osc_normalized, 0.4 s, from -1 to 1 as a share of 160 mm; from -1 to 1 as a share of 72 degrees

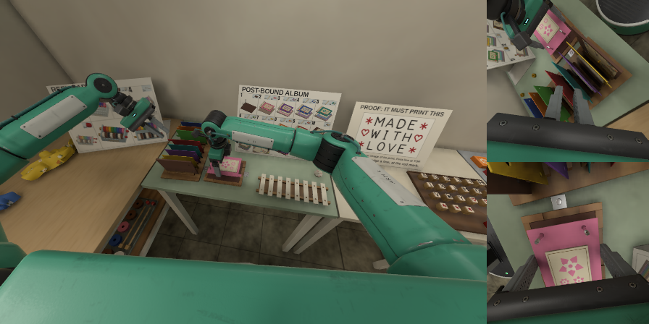R 562 125 852, 1 0 -100, 99 -11 1, 99. L 594 341 986, 5 -56 -82, -44 73 -52, 18. Camera 132 8 1391, 64 4 -77, 6 -100 0

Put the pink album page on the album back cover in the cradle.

[0.001, -0.001, -0.148, 0.000, 0.000, 0.000, -0.71, -0.012, -0.014, -0.041, 0.089, 0.021, 0.198, 0.68]
